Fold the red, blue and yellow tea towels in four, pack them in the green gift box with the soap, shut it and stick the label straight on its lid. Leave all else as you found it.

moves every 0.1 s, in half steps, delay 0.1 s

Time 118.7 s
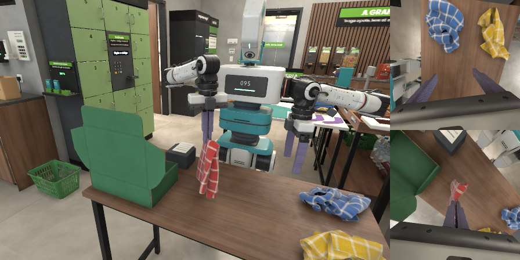C522 R512580424503600500599497516004e477532489 L589597417500600500485500401110e661545435

R474500490500530497500
R474500490499530498500
R474500490499530498500e492494506
R471500489500530497500
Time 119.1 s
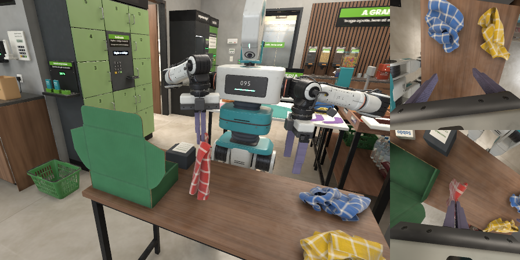C522 R506581422505600499600495493004e476533490 L589597417500600500485500401110e661545435

R473500488500530497500
R474500490500530497500
R474500490499530498500
R475500491499528498500
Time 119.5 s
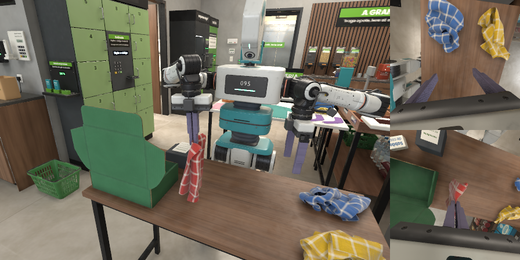C522 R499581419507600497594493467004e474532491 L589597417500600500485500401110e661545435

R485500494499518498500
hold
hold
hold
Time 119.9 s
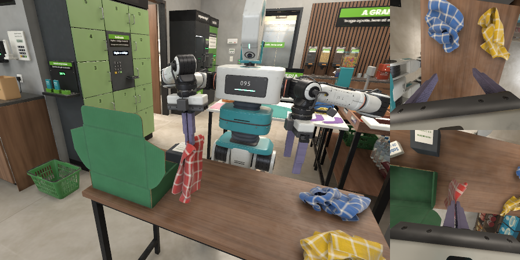C522 R497581418507600496591492460004e474533491 L589597417500600500485500401110e661545435

hold
R500500500502500499500
hold
hold
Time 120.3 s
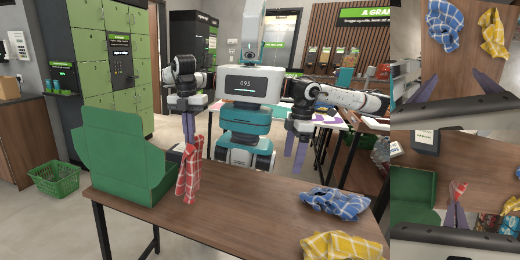C522 R497581418508600497591492460004e474533491 L589597417500600500485500401110e661545435

hold
hold
hold
hold
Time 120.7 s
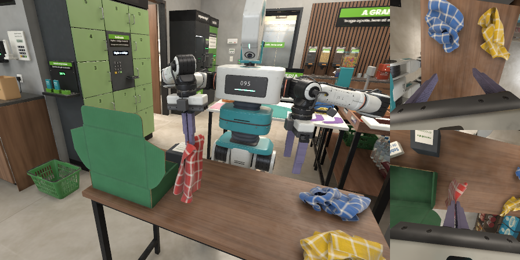C522 R497581418508600497591492460004e474533491 L589597417500600500485500401110e661545435

hold
hold
hold
hold
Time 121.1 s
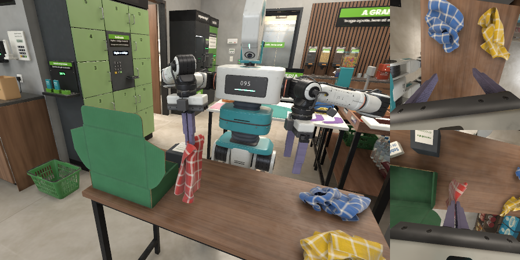C522 R498581418508600497591492460004e474533491 L589597417500600500485500401110e661545435

hold
hold
hold
hold
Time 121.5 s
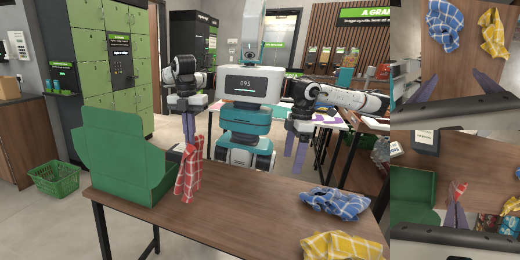C522 R498581418508600497591492460004e474533491 L589597417500600500485500401110e661545435

hold
hold
hold
hold
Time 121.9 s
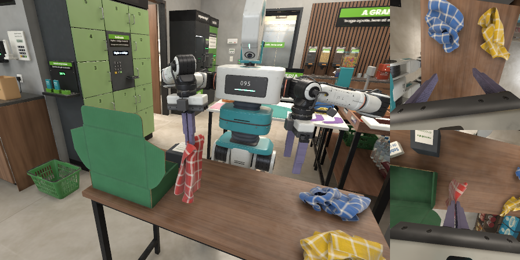C522 R498581418508600497591492460004e474533491 L589597417500600500485500401110e661545435

hold
hold
hold
hold
